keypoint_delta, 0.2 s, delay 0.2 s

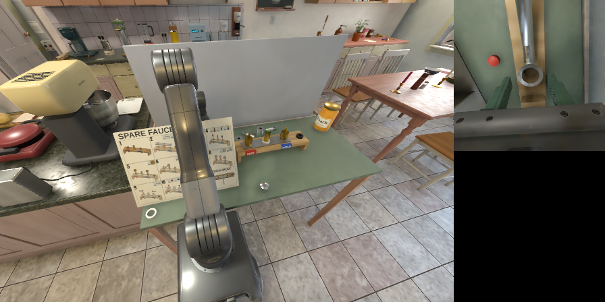R -142 585 708, 0 100 0, -9 0 100, 56. Base. Head -14 46. Camera 662, 0 72 70, 100 0 0

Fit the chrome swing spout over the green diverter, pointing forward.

R501540502499500500499500500 B500500500
